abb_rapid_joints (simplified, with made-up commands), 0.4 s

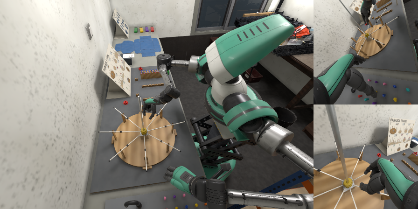R joints 97 32 -84 125 47 -108 141, 484 -33 156, 29 30 -91, 67 -74 -3, 18, tips 14 24 125, 15 69 126, 7 44 73, -10 41 64, -21 39 57. L joints 66 113 -52 124 130 -58 -49, 379 350 176, 0 0 -100, -57 82 0, 96, tips 15 12 123, 21 -106 124, 4 -106 125, -12 -107 122, -28 -104 102. Torso joints 173. Base. Camera 494 516 826, -8 -68 -73, -99 14 -2
T_ROB_R: MoveAbsJ [97.4,31.9,-84.3,125.2,47.4,-107.8,141.1], v10, fine, tool0;
T_ROB_R: g_MoveTo 17.7;
T_ROB_R: Set_thumb [14.4,23.8,124.5];
T_ROB_R: Set_index [15.0,69.1,125.8];
T_ROB_R: Set_middle [6.7,43.8,73.2];
T_ROB_R: Set_ring [-9.7,40.6,63.8];
T_ROB_R: Set_little [-21.3,39.4,57.4];
T_ROB_L: MoveAbsJ [65.9,113.1,-52.3,124.0,130.0,-58.5,-49.2], v10, fine, tool0;
T_ROB_L: g_MoveTo 96.0;
T_ROB_L: Set_thumb [15.1,12.0,123.1];
T_ROB_L: Set_index [21.1,-105.7,124.2];
T_ROB_L: Set_middle [4.0,-106.2,125.3];
T_ROB_L: Set_ring [-12.5,-106.9,121.6];
T_ROB_L: Set_little [-28.1,-104.4,102.2];
Set_torso [172.7];
Set_base [0.0,0.0,0.0];

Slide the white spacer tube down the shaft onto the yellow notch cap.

T_ROB_R: MoveAbsJ [97.7,61.9,-73.2,135.7,65.7,-88.7,109.4], v300, fine, tool0;
T_ROB_R: g_MoveTo 17.6;
T_ROB_R: Set_thumb [14.5,23.9,124.6];
T_ROB_R: Set_index [14.9,68.8,125.8];
T_ROB_R: Set_middle [5.7,43.8,74.2];
T_ROB_R: Set_ring [-9.7,40.4,65.6];
T_ROB_R: Set_little [-21.2,39.5,59.0];
T_ROB_L: MoveAbsJ [66.0,113.2,-52.2,123.9,130.1,-58.6,-49.2], v10, fine, tool0;
Set_torso [171.8];
Set_base [0.0,0.1,0.0];
